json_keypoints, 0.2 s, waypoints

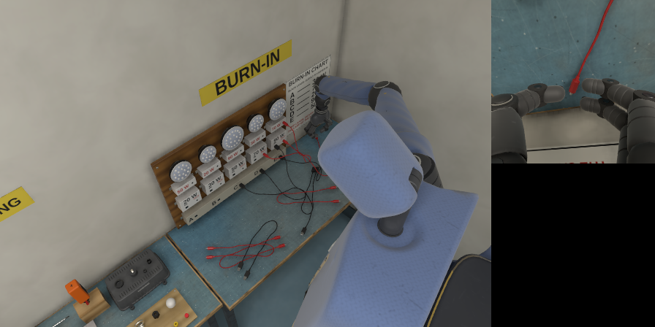R 687 -947 47, 8 -9 -99, 46 89 -4, 22, tips 0 -23 158, 15 21 160, -15 21 160. Base. Camera 8 395 1424, 47 -50 -73, -78 -61 -8
{"arm": {"points": [678.3, -936.5, 165.9, 677.7, -965.5, 47.6, 697.1, -928.7, 45.8], "thumb": [0.0, -23.1, 158.5], "index": [15.2, 21.0, 159.7], "middle": [-15.2, 21.0, 159.6]}, "base": [0.0, 0.0, 0.000]}

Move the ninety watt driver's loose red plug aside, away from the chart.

{"arm": {"points": [682.1, -936.9, 155.9, 681.0, -965.8, 37.6, 701.6, -929.2, 35.9], "thumb": [0.0, -22.9, 157.8], "index": [15.2, 21.8, 159.8], "middle": [-15.2, 21.7, 159.7]}}
